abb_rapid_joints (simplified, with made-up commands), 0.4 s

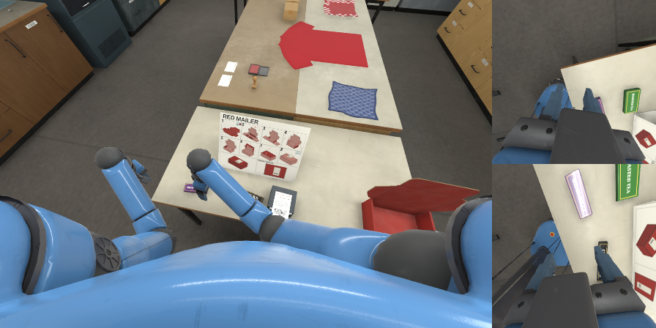R joints -50 21 92 3 -112 -21, 381 160 969, -2 6 -100, 95 -31 -4, 76. L joints 35 8 108 0 -111 19, 419 451 954, 7 5 -100, 80 -60 3, 40. Torso joints 760. Base. Head 0 60. Camera 101 1 1669, 50 0 -87, 0 -100 0
T_ROB_R: MoveAbsJ [-50.0,21.3,92.3,3.3,-111.9,-20.8], v10, fine, tool0;
T_ROB_R: g_MoveTo 76.0;
T_ROB_L: MoveAbsJ [35.0,8.4,107.9,0.2,-111.3,18.6], v10, fine, tool0;
T_ROB_L: g_MoveTo 40.3;
Set_torso [759.9];
Set_base [0.0,0.0,0.0];
Set_head [-0.1,60.1];

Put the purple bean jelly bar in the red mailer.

T_ROB_R: MoveAbsJ [-50.1,21.1,92.8,3.3,-112.0,-20.8], v300, fine, tool0;
T_ROB_L: MoveAbsJ [35.0,8.2,108.4,0.2,-111.5,18.6], v300, fine, tool0;
Set_base [37.2,23.0,9.2];
